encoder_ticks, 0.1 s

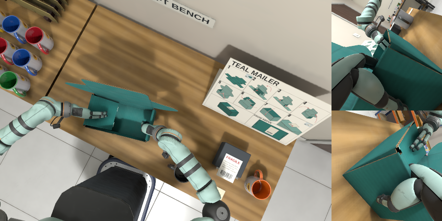R joints 55 49 -60 97 96 -55 -33, 494 -97 54, 26 0 -97, -3 100 0, 3, tips 13 31 103, 18 47 103, 2 48 104. L joints 30 49 -31 100 113 -54 -55, 479 140 76, 28 -35 -89, -7 92 -39, 73, tips 13 3 105, 18 -83 106, 3 -82 105. Torso joints 248. Base. Camera 478 -181 1090, 10 4 -99, 31 -95 -1
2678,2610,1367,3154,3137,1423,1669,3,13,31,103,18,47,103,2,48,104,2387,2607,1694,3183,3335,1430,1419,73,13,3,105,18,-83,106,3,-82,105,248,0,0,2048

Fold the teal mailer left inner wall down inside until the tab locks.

2672,2609,1369,3151,3135,1430,1660,0,20,64,83,16,29,94,4,37,98,2388,2607,1694,3180,3336,1428,1416,65,12,-3,106,18,-79,106,3,-81,105,248,0,0,2048
